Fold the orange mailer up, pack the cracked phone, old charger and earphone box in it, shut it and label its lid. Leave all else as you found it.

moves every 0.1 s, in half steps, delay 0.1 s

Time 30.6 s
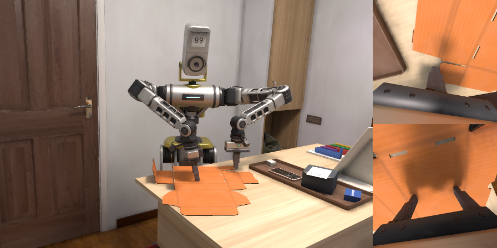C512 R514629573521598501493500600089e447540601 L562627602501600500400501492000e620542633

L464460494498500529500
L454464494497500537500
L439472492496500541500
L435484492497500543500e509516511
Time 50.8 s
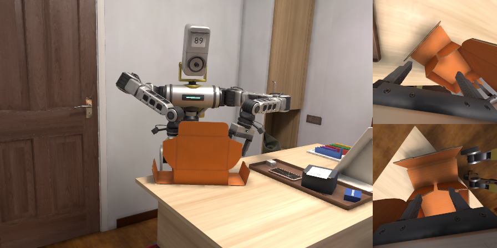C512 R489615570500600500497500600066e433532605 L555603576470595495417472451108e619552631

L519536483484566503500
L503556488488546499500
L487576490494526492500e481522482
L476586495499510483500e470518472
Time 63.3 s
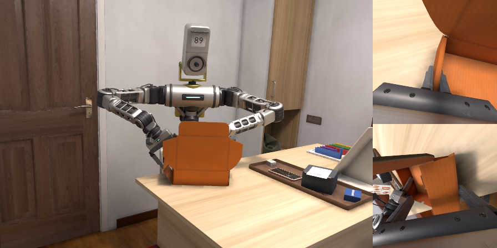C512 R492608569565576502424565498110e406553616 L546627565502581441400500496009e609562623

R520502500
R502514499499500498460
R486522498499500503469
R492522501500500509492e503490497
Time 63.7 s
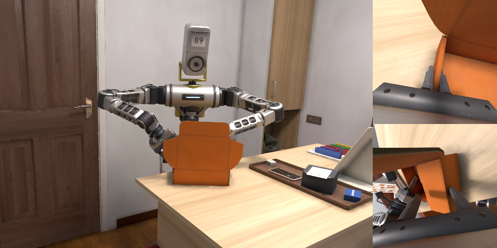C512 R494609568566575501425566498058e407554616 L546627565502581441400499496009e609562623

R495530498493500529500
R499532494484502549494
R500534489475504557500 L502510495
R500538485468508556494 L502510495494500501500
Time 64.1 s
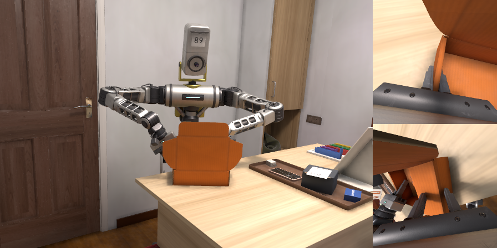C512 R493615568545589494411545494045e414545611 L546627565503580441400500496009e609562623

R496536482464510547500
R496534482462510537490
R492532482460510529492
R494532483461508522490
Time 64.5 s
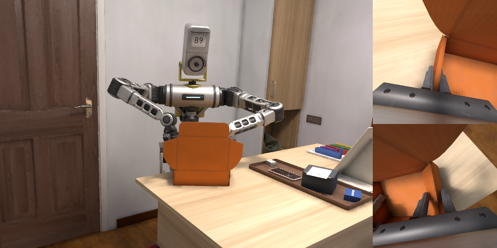C512 R492621565516594471401514493030e424538607 L546627565503580441400500496009e609562623

R490526483467508515500e523520488
R487518486473506508469e506532493
R484514488480504505500e490530498
R481508491488502503500e487520501
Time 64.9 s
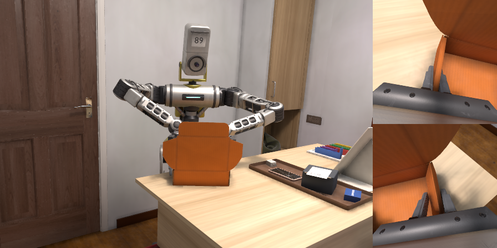C512 R491626562502584446400500496017e429542604 L546627565502580441400500496009e609562623

R493504494494500501500e494508501
Re500502500
R496506495
hold
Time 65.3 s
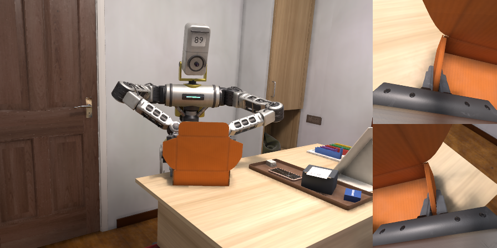C512 R490626562502582443400500496009e428542604 L546627565502580440400500496009e609562623

R496504495497502499500
hold
hold
hold
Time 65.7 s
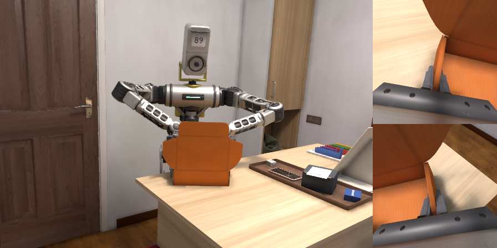C512 R490626562502582443400500496008e428542604 L546627565502580440400500496009e609562623

R497512493493502499507
R496518491488502499500
R496524491491502500507
R495530494
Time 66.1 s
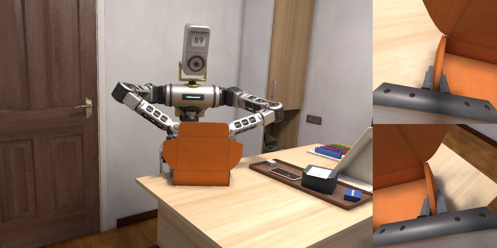C512 R490626562503579439400500496009e428544604 L546627565502580441400500496009e609562623

R495536494498502501500
R496540495
R496540495
R496536495498500501517
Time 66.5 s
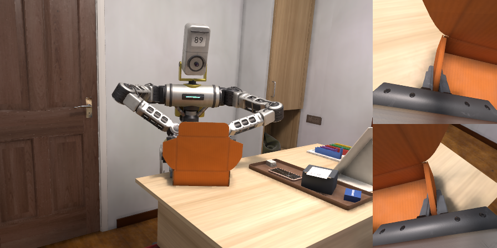C512 R490627562502579439400500497010e429545604 L546627565502580441400500496009e609562623

R495536494
R493536494497500503500
R488534492494502516500
R481532491493502529500
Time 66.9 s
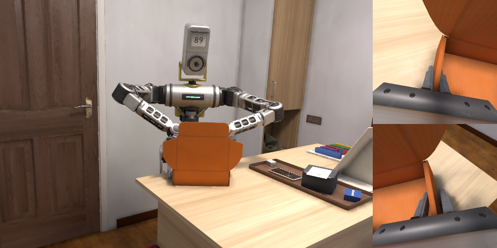C512 R490627562503580441400500496027e429544604 L546627565502580441400500496009e609562623

R483532492493502523500 L501510497
hold
R492532493494502505500
hold
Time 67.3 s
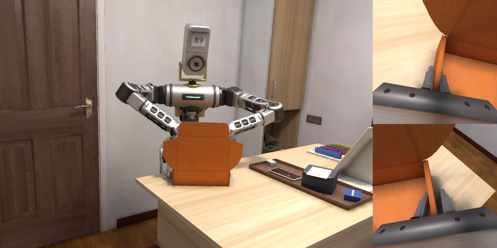C512 R488628562493580440401488496027e433543603 L546627565502580441400500496009e609562623

hold
R493526494 L500504500493500499510
R494516496 L500494504493500499519
R495498502 L499472518
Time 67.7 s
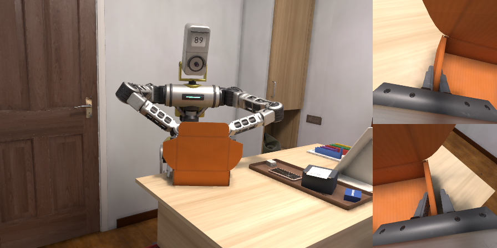C512 R488627562493580440401488496027e433543603 L546627565503580441400500495011e609562623

R497474512493502503503 L503448531
R501446532 L504430544
R503426547496500500500 L510426552500500500500
R491426554504494498500e471442524 L533436544
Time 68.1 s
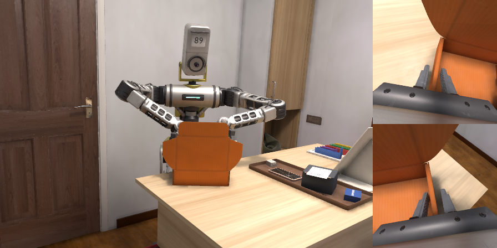C512 R488619567491578439401486496030e431537604 L546615573502579438400500496028e614556626

R475432553511488500507e444442536 L560450530500500500507
R446444546522476499500 L583466515
R423456539532466499505 L595478508504498500530
R413464535538462496500e367504599 L595484506511494504500
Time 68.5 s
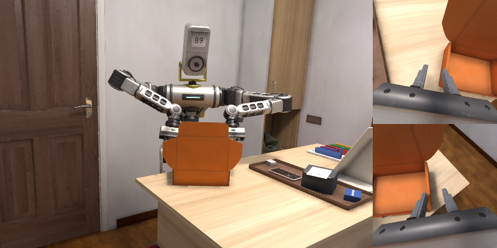C512 R480606578500585447402488482042e412527617 L561605579502579439400500496049e627551642

R415470529537462494500e384530598 L591488507518490507523
R435478520528470494500e422532575 L587490509526484510500
R458486514518480496500 L589492513532478512503
R481492506509490500500 L599494515537472514500
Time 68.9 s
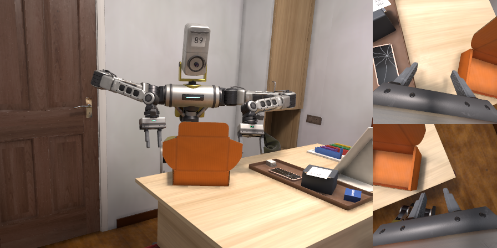C512 R465600583513594468409498459042e396532632 L578602581502586449401496489083e633550653

R494498501503498501503 L604494517541466514500
L606494516542464512500
L602496518543466509500e498490495
L591510516536470506500e496490491
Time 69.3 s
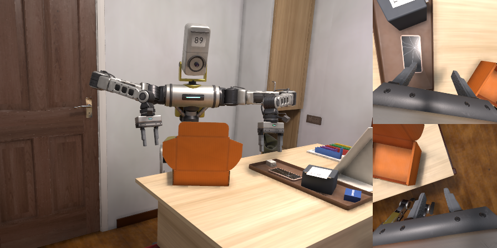C512 R463599584514595472411500455045e394533634 L603601584501598481408494460086e635548659

L574532513528476503500
L547560507518486501500
L524576505508494499500
L512568503502498499500
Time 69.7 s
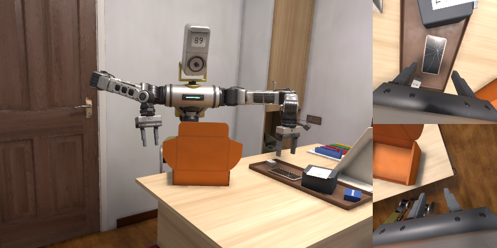C512 R463599584514595472411500455045e394533634 L616607587499600499415499447086e635549657

L507546501
L502524499
hold
hold
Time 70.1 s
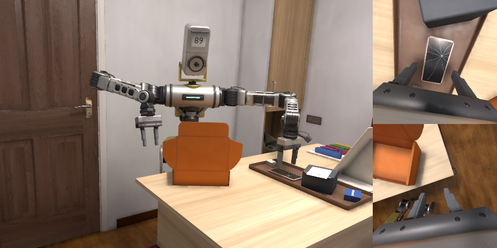C512 R463599584514595472411500455045e394533634 L617618587500600500416500446086e634551656

hold
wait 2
L499500503
hold
hold
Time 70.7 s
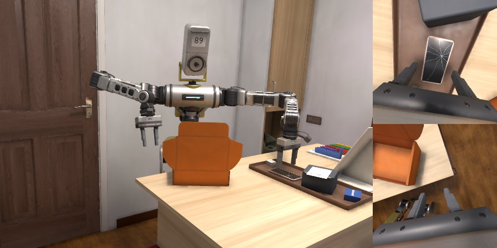C512 R463599584514595472411500455045e394533634 L617618587500600500416500446086e634551656

hold
L499528498500498500500
L499554498500496500500
L501556497
L499542498
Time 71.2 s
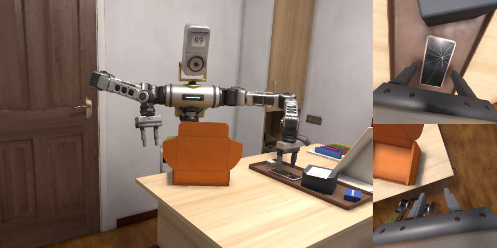C512 R463599584514595472411500455045e394533634 L617625587500600500417500445086e634554655

L498524501
L500510500
hold
hold
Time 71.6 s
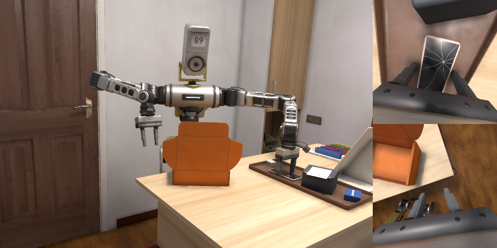C512 R463599584514595472411500455045e394533634 L617629587500600500417500445086e634555654

L502504499500500500492
hold
L500504500500500500492
hold
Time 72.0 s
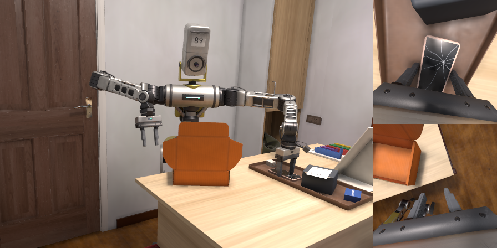C512 R463599584514595472411500455045e394533634 L617629587500600500417500445072e634555654

L501504502500500500492
hold
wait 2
L501492502
L501478502
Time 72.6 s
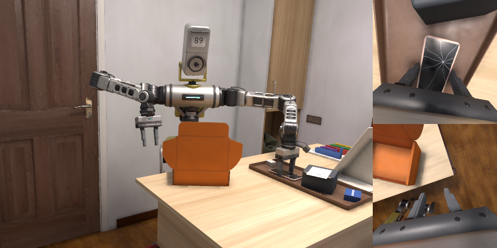C512 R463599584514595472411500455045e394533634 L617629587500600500417500445071e634555655

L499450498
L497426497
L495406498
L488400499500496500500
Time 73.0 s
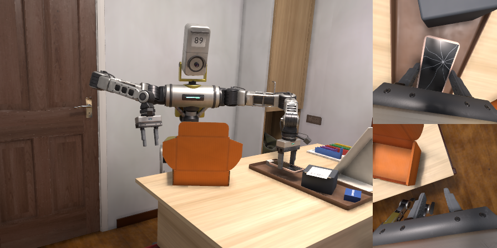C512 R463599584514595472411500455045e394533634 L617617587500600500417500445071e634552656

L474414496500488500500e496474491
L453436493501476502500e491474480
L426466487500460500500
L408492484502446499500
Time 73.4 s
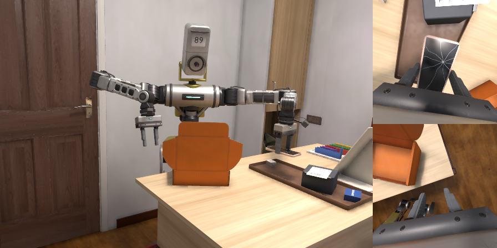C512 R463599584514595472411500455045e394533634 L609601586500600500425500434071e634547655

L396504483502438499500
L393508482500434500500
L392508483498432501500e463490442
L392508483498432501500e459490442
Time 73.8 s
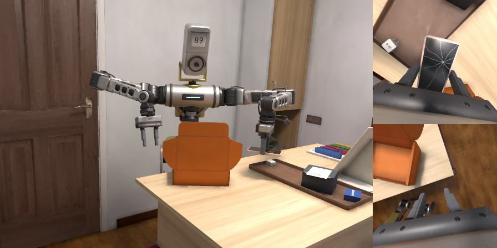C512 R463599584514595472411500455045e394533634 L584602582501600500469500405071e626545640

L392508485500442500500e450492437
L392506485501456502500e443496436
L392504485499474503500e441498441
L392504485498488501500e433494442
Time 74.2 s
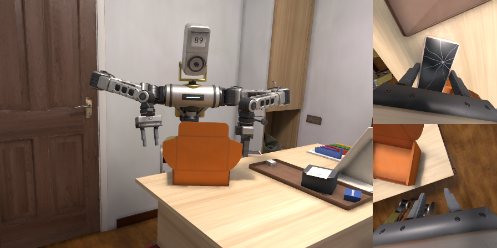C512 R463599584514595472411500455045e394533634 L563603579500600501500501400071e617544630

L392502485
L392502485
L393502486
L395504486
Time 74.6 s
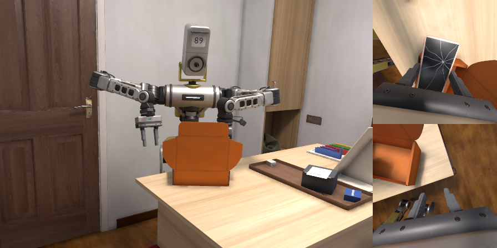C512 R463599584514595472411500455045e394533634 L537604575500600500503500400071e596543615

L403512484
L417522485
L444526488
L469522490
